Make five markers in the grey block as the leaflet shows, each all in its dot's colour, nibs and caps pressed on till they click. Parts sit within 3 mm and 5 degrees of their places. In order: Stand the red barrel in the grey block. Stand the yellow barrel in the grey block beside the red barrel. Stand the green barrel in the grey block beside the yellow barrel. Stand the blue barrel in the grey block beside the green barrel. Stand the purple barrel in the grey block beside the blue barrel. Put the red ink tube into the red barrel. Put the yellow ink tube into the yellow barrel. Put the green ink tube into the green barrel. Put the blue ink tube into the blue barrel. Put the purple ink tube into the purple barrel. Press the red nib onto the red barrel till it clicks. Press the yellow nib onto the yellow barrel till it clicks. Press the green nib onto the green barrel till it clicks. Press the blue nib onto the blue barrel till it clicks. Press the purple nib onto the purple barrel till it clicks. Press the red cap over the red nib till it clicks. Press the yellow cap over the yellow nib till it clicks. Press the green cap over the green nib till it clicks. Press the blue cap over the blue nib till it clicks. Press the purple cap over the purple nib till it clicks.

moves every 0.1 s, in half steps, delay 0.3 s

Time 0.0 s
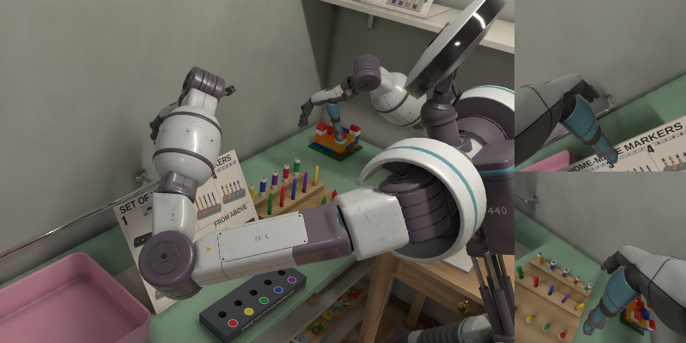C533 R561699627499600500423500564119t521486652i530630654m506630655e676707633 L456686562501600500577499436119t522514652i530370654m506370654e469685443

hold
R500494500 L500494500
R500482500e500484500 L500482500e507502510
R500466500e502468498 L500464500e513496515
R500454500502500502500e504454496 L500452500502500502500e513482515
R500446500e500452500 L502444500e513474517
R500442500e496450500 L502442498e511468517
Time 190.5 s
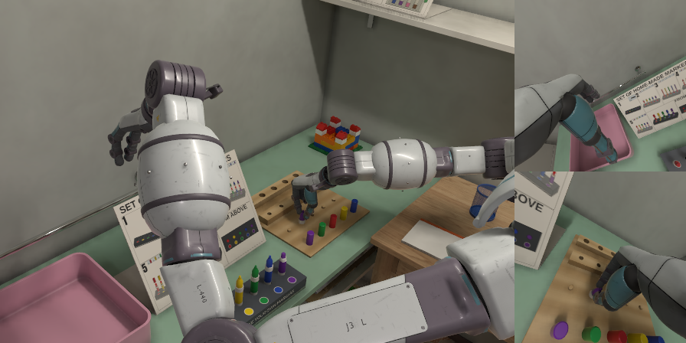C533 R548748582500600500443500582001t521541653i525571654m509554588e680679559 L453648475501600500577499436119t522514652i530370654m506370654e499657366

R500486500m500500496
hold
hold
Rm500501498
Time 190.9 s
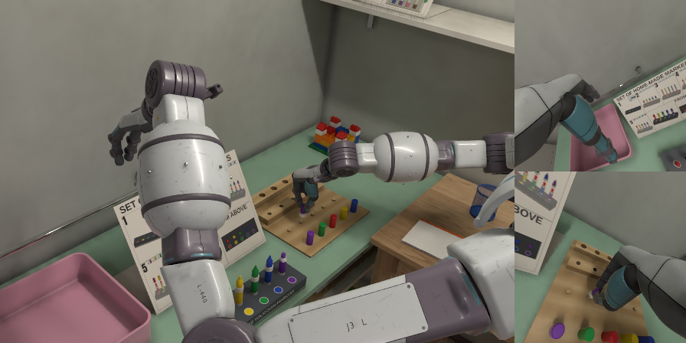C533 R548742582500600500443500582001t521541653i524571655m509554583e680676561 L453648475501600500577499436119t522514652i530370654m506370654e499657366

hold
hold
hold
R500498500
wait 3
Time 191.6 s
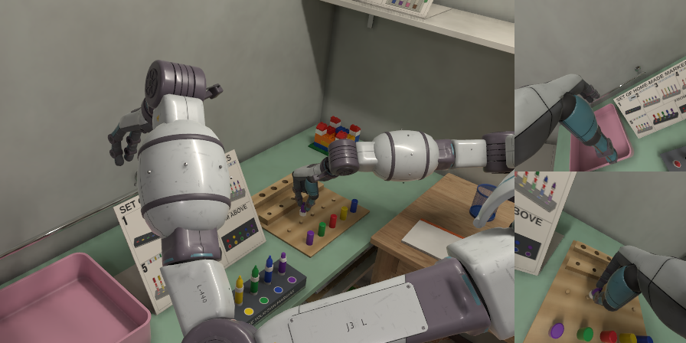C533 R548741582500600500443500582001t521541653i524571655m509555579e680676561 L453648475501600500577499436119t522514652i530370654m506370654e499657366

R497492490
R492480473500498500500
R485470451500496500500
R480464431500494500500
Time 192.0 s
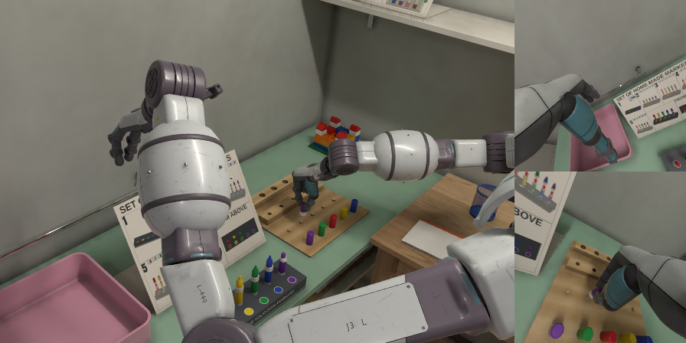C533 R548741582500600500443500582001t521541653i524571655m509555579e680676561 L453648475501600500577499436119t522514652i530370654m506370654e499657366

R475462414500488500500e478502499
R472460406500480500500e474500500
R472462404500476500500e474502500
R472464402500474500500e470502498
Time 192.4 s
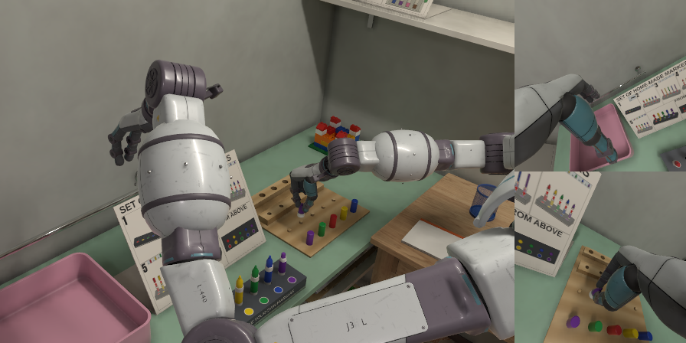C533 R545734570500600500439500580001t521541653i524571655m509555579e678677561 L453648475501600500577499436119t522514652i530370654m506370654e499657366

R472464402500474500500e468502496
R472462404500474500500e462502496
R474468402498476500500e458508493
R474470402498482500500e451512489
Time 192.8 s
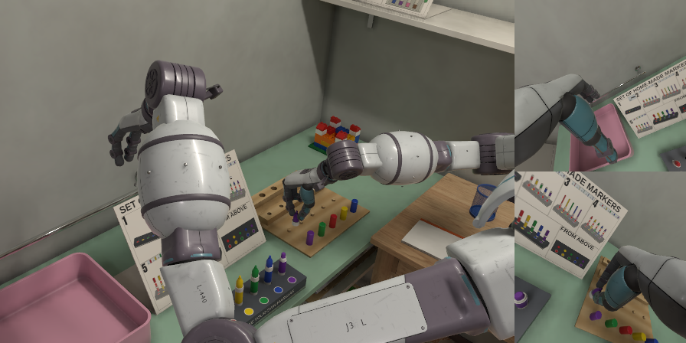C533 R539726548499600501426499567001t521541653i524571655m509555579e672677560 L453648475501600500577499436119t522514652i530370654m506370654e499657366

R472470408500490500500e445512482
R475478418500494500500e445512479
R484494439t503511497m500501500
R490504463
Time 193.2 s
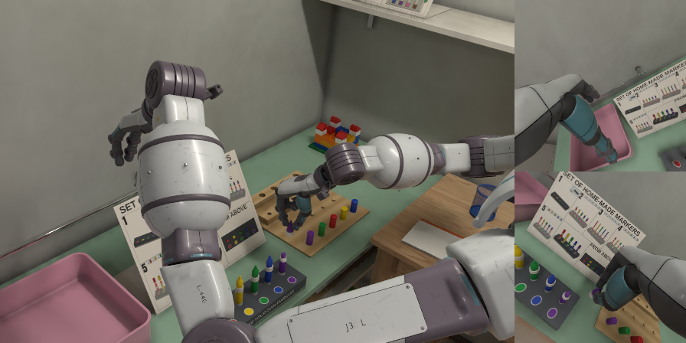C533 R533718527499600501417498555001t521541653i524571655m509555579e663679559 L453648475501600500577499436119t522514652i530370654m506370654e498657366

R495504484
hold
hold
hold
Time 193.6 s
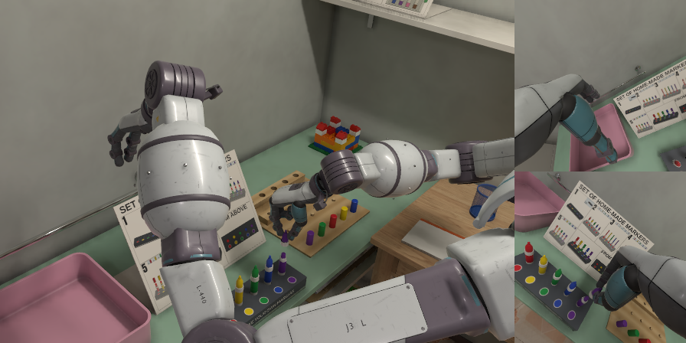C533 R529717515499600501416498553002t522541653i524571655m509556579e655682555 L453648475501600500577499436119t522514652i530370654m506370654e499657366

R502510500
R502520500
R502528500
R500530502
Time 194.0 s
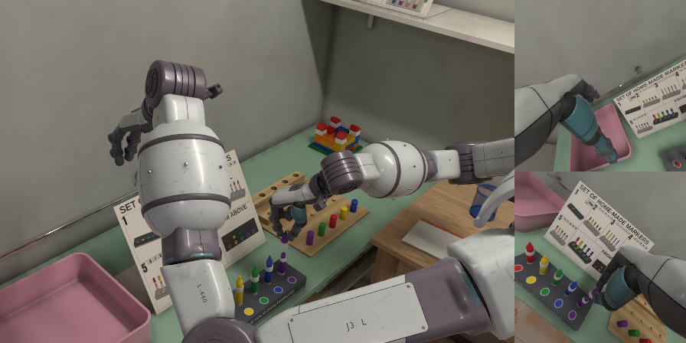C533 R529717515499600501416498553002t522541653i524571655m509556579e654682555 L453648475501600500577499436119t522514652i530370654m506370654e499657366

R500528502
R500524500
R500522498
R500522500
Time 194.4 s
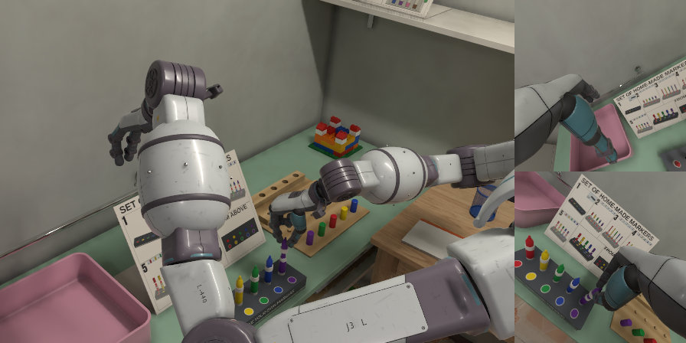C533 R530723516499600501416499554002t522541653i524571655m509556579e656684553 L453648475501600500577499436119t522514652i530370654m506370654e499657366

R500520502e502500500
R500518500
hold
hold
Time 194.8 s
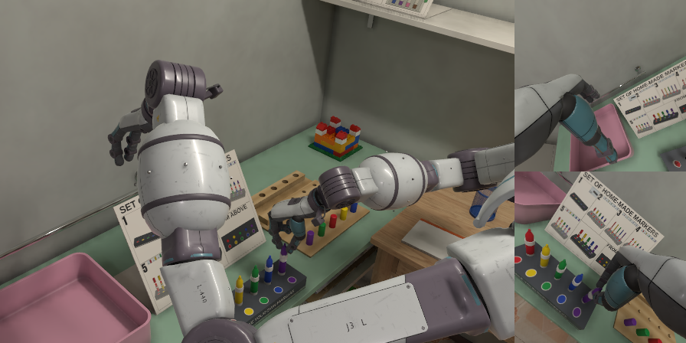C533 R529728515499600501416499554002t522541653i524571655m509556579e657686552 L453648475501600500577499436119t522514652i530370654m506370654e499657366

R500500502
hold
hold
hold
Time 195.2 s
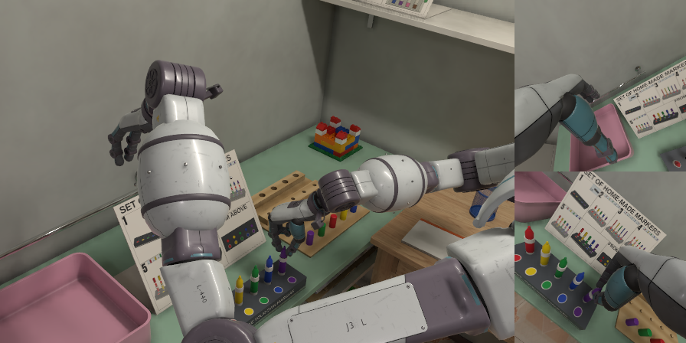C533 R529730515499600501416499553002t522541653i524571655m509556579e657686552 L453648475501600500577499436119t522514652i530370654m506370654e499657366

R500502500
R500504500
R500508500
R500512500
R500518500
R502524500500500498500
R502526500
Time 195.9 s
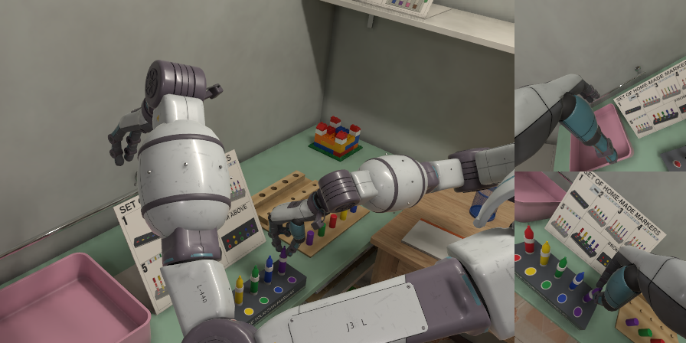C533 R529730516499600501416498554002t522541653i524571655m509556579e657686552 L453648475501600500577499436119t522514652i530370654m506370654e499657366

R502528500t501510497
R502528500
hold
hold
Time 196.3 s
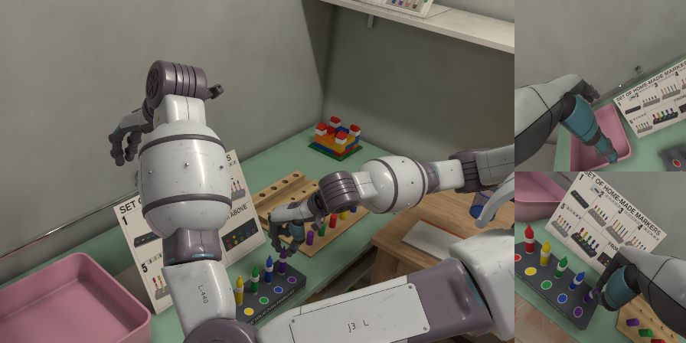C533 R529731515499600501416498553002t522541652i524571655m509556579e657686552 L453648474501600500577499436119t522514652i530370654m506370654e499657366

R502516500
R502508500
R500502502
R500498502
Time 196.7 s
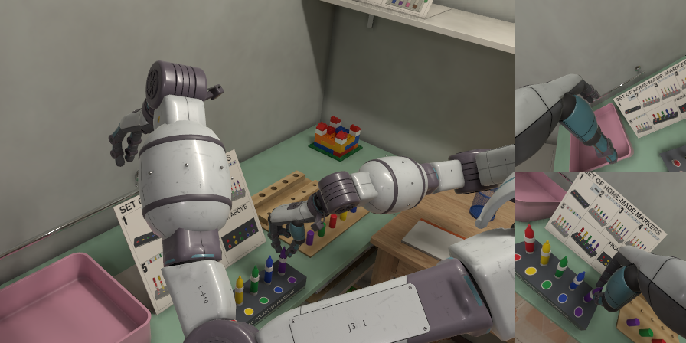C533 R529731515499600501416498554002t521541652i524571655m509556579e657687551 L453648474501600500577499436119t522514652i530370654m506370654e499657366

R502494500
R502490500
R500492500
hold
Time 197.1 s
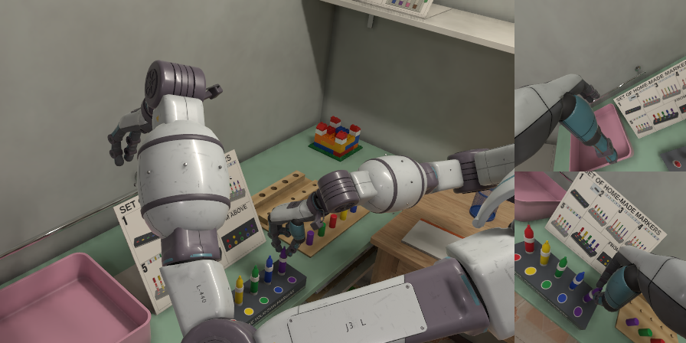C533 R530730516499600501416499554002t521541652i524571655m509556579e657687552 L453648475501600500577499436119t522514652i530370654m506370654e498657366

hold
hold
R500506500
R500510498
R500510498
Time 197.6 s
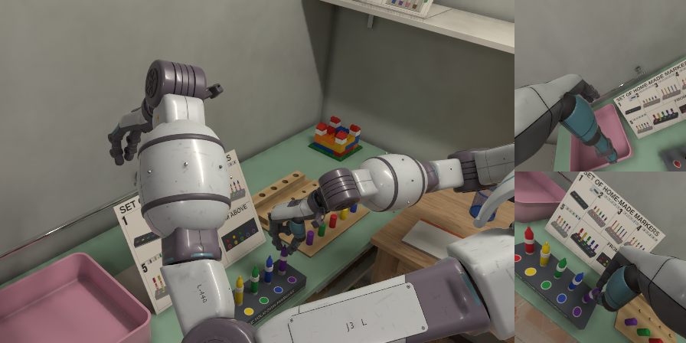C533 R530729516499600501416499554002t521541652i524571655m509556579e657686552 L453648475501600500577499436119t522514652i530370654m506370654e499657366

hold
hold
hold
hold
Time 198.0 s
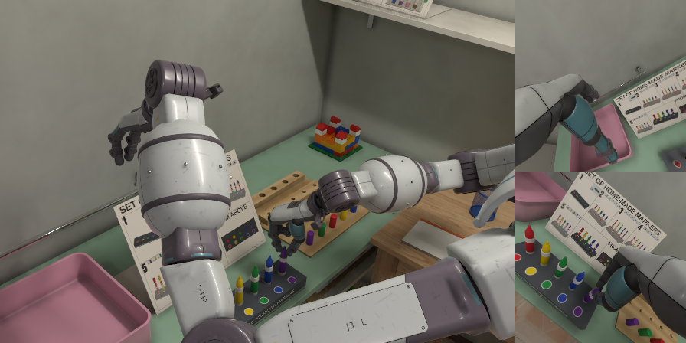C533 R529730515499600501416499553002t521541652i524571655m509556579e657687551 L453648475501600500577499436119t522514652i530370654m506370654e499657366

hold
R502502500
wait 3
Rt501505499i501495498
R500504500t501500500i500499500
Rt500499500i500501500
R500502500
Rt500499500i500501500
R500498500t500499500i500501500
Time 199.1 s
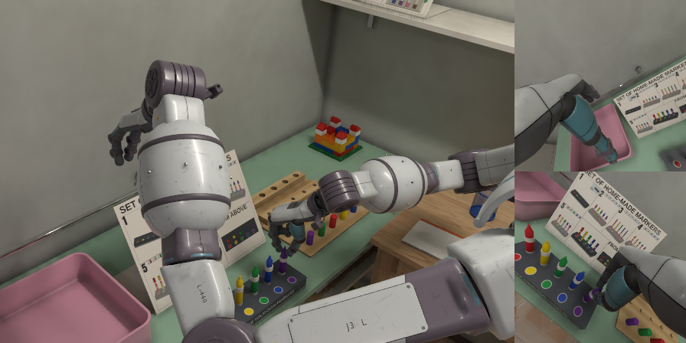C533 R530731515499600501416499554003t521540652i524572655m509556579e657687551 L453648475501600500577499436119t522514652i530370654m506370654e499657366

R500488500t500495500i499505500m500500501
R502474502t500490500i498513499m500501504e495486510
R505462510t500488501i498514500m500499508e501480518
R515460523t500488501i498513500m500496507e513478521
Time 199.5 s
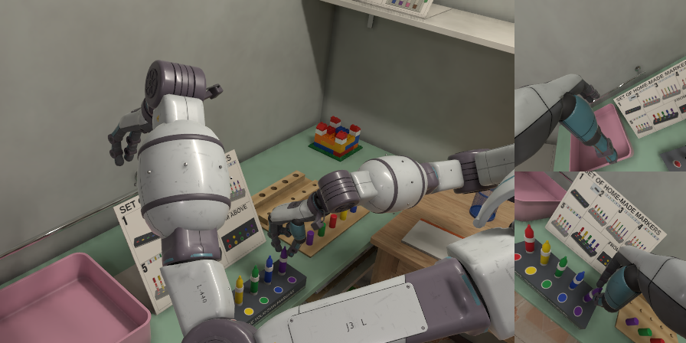C533 R530730515500600501416499554006t521539653i524573655m509556579e657687551 L453648475501600500577499436119t522514652i530370654m506370654e499657366

R533480548500504500500i499508500m499499507e541480523
R548500571500508500500t500497500m499500506e565478524
R557516584498514500500e573480523
R557520584498518500500t500501500e571482519
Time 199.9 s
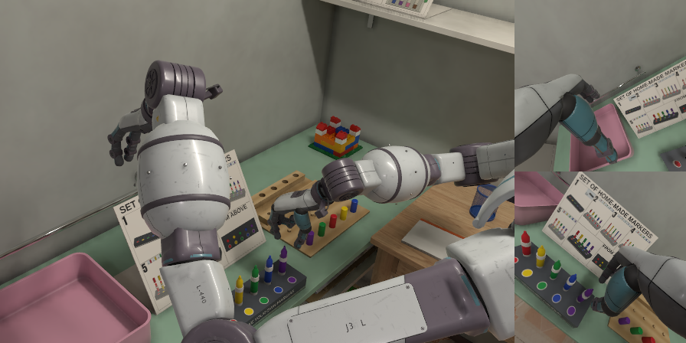C533 R532723519499600501416499554026t521525653i522589655m509554587e658683555 L453648475501600500577499436119t522514652i530370654m506370654e499657366

R555522582500520500500m500500501
R553520582500520500500m500500501
R555522582500522498500
R557524582500522498500e556480508
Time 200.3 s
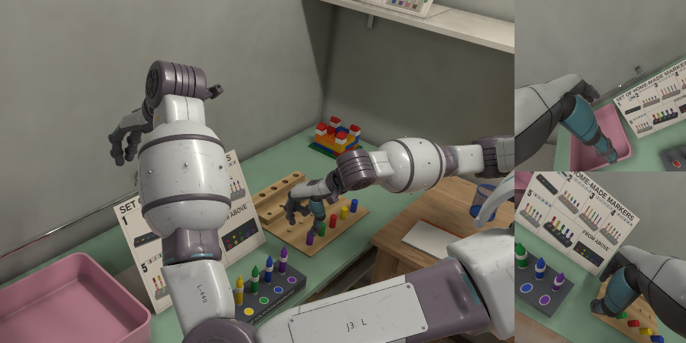C533 R544726537499600501422499563029t521524653i522592654m508554592e673679559 L453648475501600500577499436119t522514652i530370654m506370654e499657366

R555524582500522500500e554476509
R555524582500520500500
R555526580500514498500
R553524580500510500500
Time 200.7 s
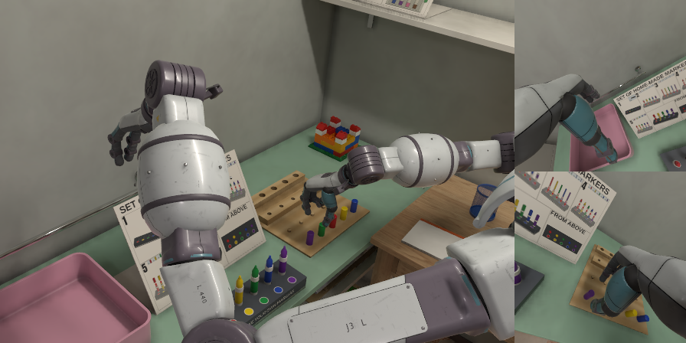C533 R556731555500600500434500575028t521524653i522592654m508554592e687675561 L453648475501600500577499436119t522514652i530370654m506370654e499657366

R550528571500506500500
R542530563e538476504
R526530540
R511526519
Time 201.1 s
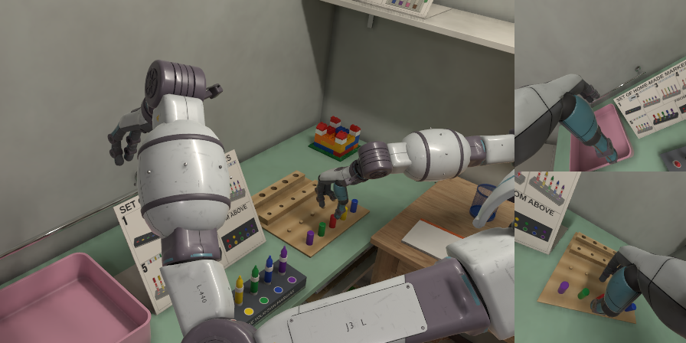C533 R568736572500600500442500581028t521524653i522592654m508554592e698671562 L453648475501600500577499436119t522514652i530370654m506370654e499657366

R504518504
hold
hold
hold
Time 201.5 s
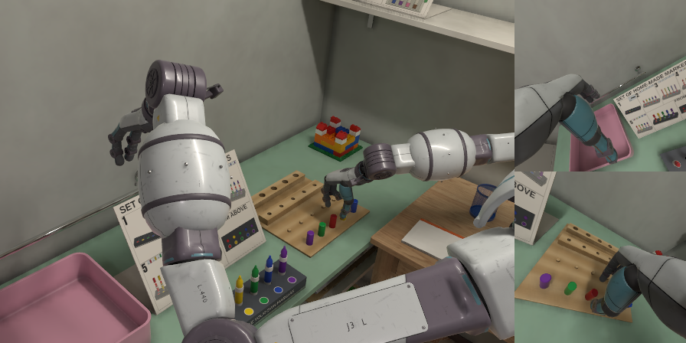C533 R573743580500600499442501581028t521524653i522592654m508554592e704668562 L453648475501600500577499436119t522514652i530370654m506370654e499657366

R500506500t500502500i500499500
R500514500t500506500i500496500
R500526500
R500532500t500505500i500496500
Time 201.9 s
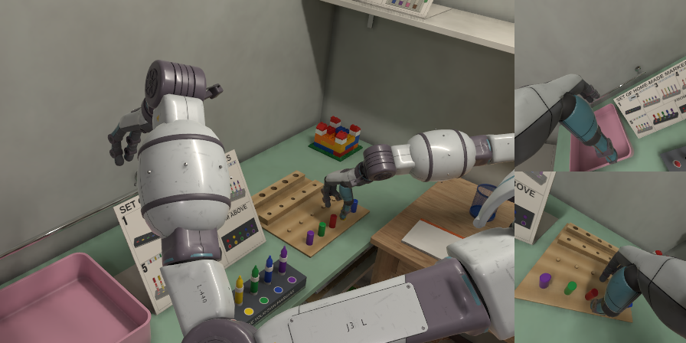C533 R573743580500600500442500581028t521524653i522592654m508554592e704668562 L453648475501600500577499436119t522514652i530370654m506370654e499657366

R502530500t500504500i500496500
R500524500t500504500i500496500
R500516500t500504500i501496500
R500510500t500504500i501495500
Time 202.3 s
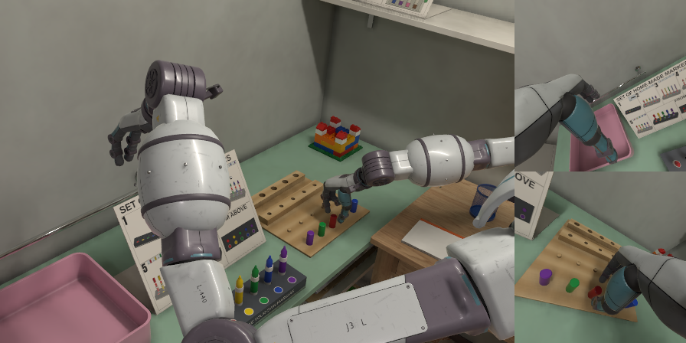C533 R573748580500600500442500581020t521531653i522589655m508554592e703670561 L453648475501600500577499436119t522514652i530370654m506370654e499657366

R500504500t500504500
Rt500505500i500496500
Rt500505500i500496500
Rt500505500i500496500
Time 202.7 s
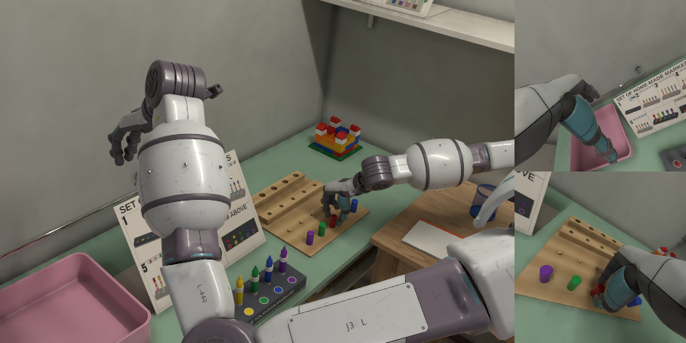C533 R573751580500600500442500581013t522535653i523583655m508554593e703672560 L453648475501600500577499436119t522514652i530370654m506370654e499657366

Rt500505500i501496500
R500498500t500501500i500499500
R500492500t500504498i500496499m500500499
R500482500t501508497i501492498m500499496
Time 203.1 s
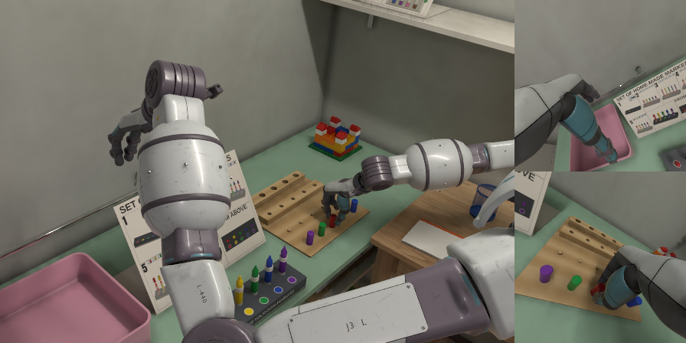C533 R573751580500600500442500581006t522540654i523580655m508554593e703672560 L453648475501600500577499436119t522514652i530370654m506370654e499657366

R500472500t501509497i501491497
R500466500t501509498i501491498m500500496e501482510
R498468500m500500496
R500476502m500500496
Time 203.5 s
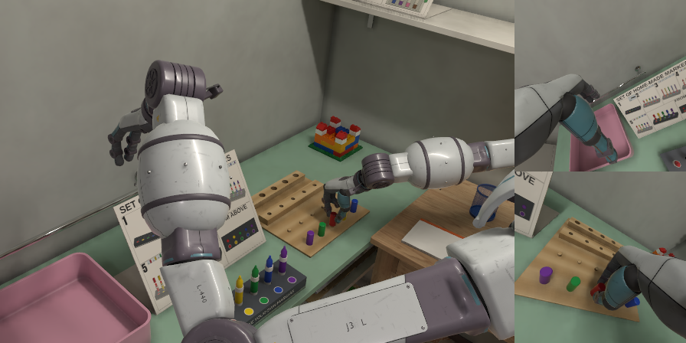C533 R573749580500600500442500581004t522542653i523579655m508554590e703671560 L453648475501600500577499436119t522514652i530370654m506370654e499657366

R502488500m500500496
hold
Rm500500496
hold
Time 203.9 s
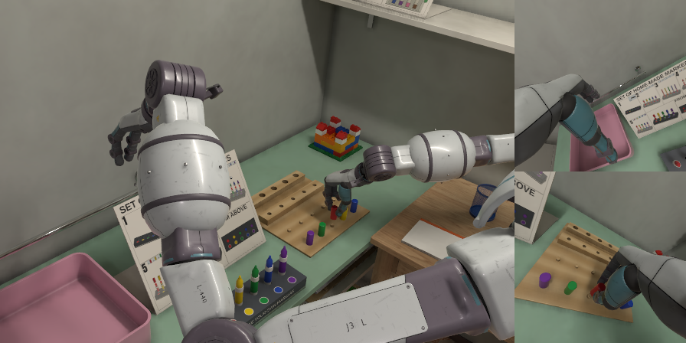C533 R573743580500600500442500581004t522542653i523578655m508554585e704668562 L453648475501600500577499436119t522514652i530370654m506370654e499657366

Rm500501497
hold
R498498500m500501498
hold
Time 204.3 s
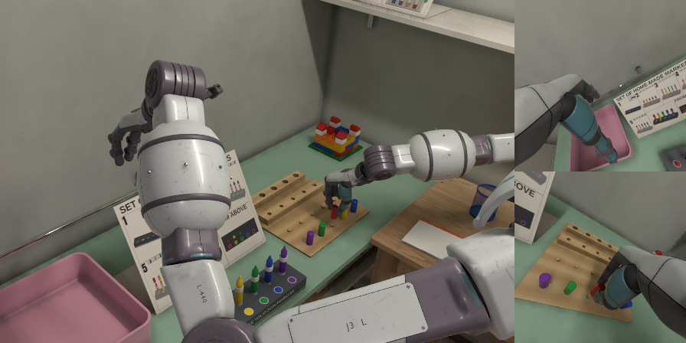C533 R573743580500600500442500581004t522542653i523578655m508554581e704668562 L453648475501600500577499436119t522514652i530370654m506370654e499657366

hold
hold
R494488494
R485476483
R470468464
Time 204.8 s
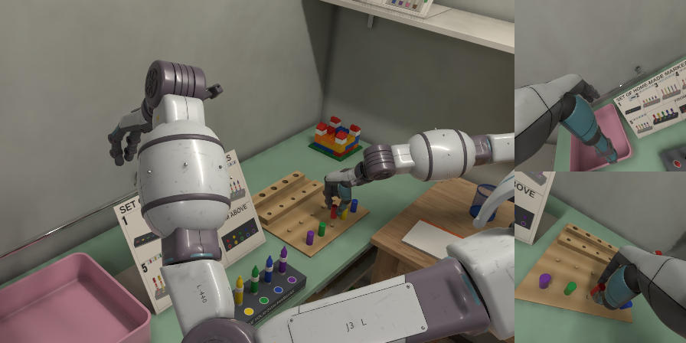C533 R573742580500600500442500581004t522542653i523578655m509555579e704668562 L453648475501600500577499436119t522514652i530370654m506370654e499657366

R457464445
R446462430500498500500e446522499
R441462424500496500500e438522498
R437464422500494500500e432524496
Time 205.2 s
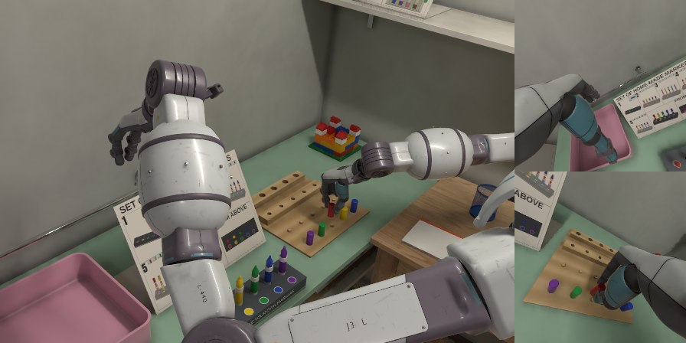C533 R569737574500600500442500581004t521542653i523578655m509555579e701669562 L453648475501600500577499436119t522514652i530370654m506370654e499657366

R439466420500490500500e430524494
R439468420500488500500e428522491
R439468420500488500500e427522487
R437468420500488500500e425518485
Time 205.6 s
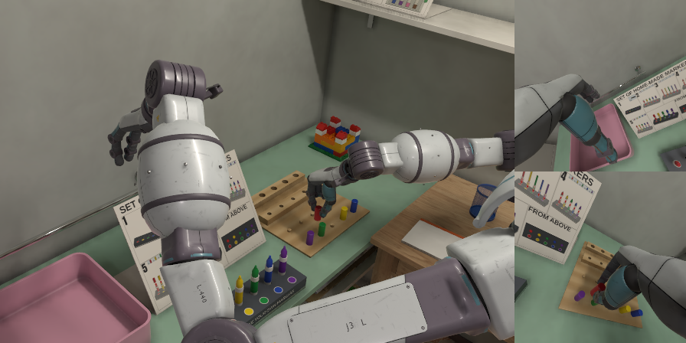C533 R556729558499600500439500579004t521542653i523578655m509555579e689674562 L453648475501600500577499436119t522514652i530370654m506370654e499657366

R437470420500486500500e423516485
R437470420500486502500e423514485
R439472420500486502500e421512481
R437470420500486502500e419510479
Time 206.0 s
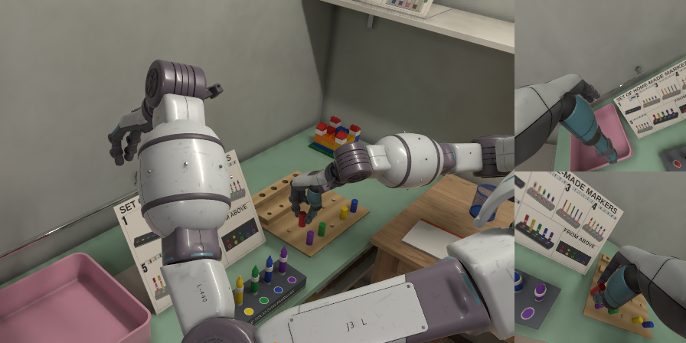C533 R542722540499600500432499573004t521542653i523578655m509555579e673679559 L453648475501600500577499436119t522514652i530370654m506370654e499657366

R437470420500486502500e419506475
R439476418500486500500e420506471
R437474420500488500500e418504469
R437478420500488502500e418504465
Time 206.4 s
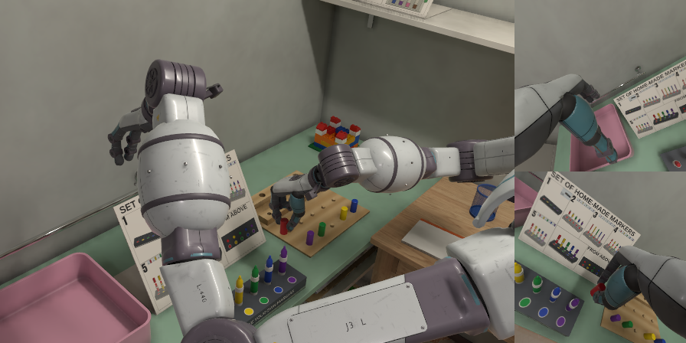C533 R528715522498600500424498566004t521542653i523578655m509555579e655681556 L453648475501600500577499436119t522514652i530370654m506370654e498657366

R437480418500488502500e418502463
R437482418500492502500e417500457
R435486418500494502500e419498451
R435492416500494502500e421500447
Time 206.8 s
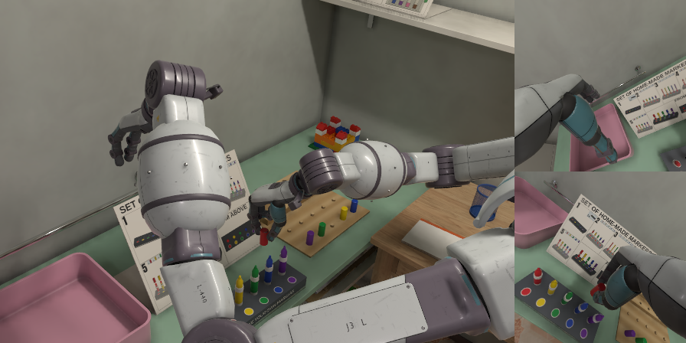C533 R514710505498600501418498558004t521542653i523578655m509555579e637682549 L453648475501600499577499436119t522514652i530370654m506370654e499657366

R439502418500496500500e425502443
R446520428e439508444
R454532443e457510451
R472538464
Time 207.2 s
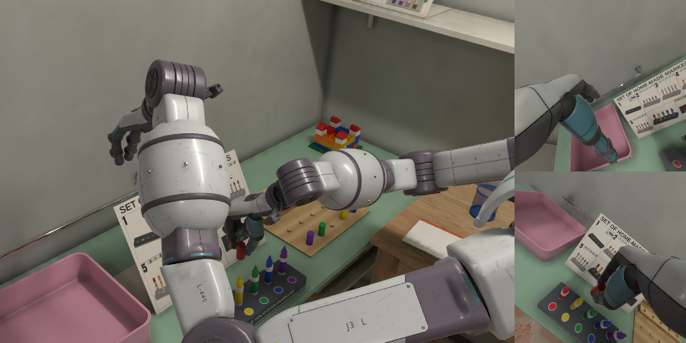C533 R500708486498600501416498554004t521542653i523578655m509555579e619682538 L453648475501600500577499436119t522514652i530370654m506370654e499657366

R491534485
R500520498
hold
hold
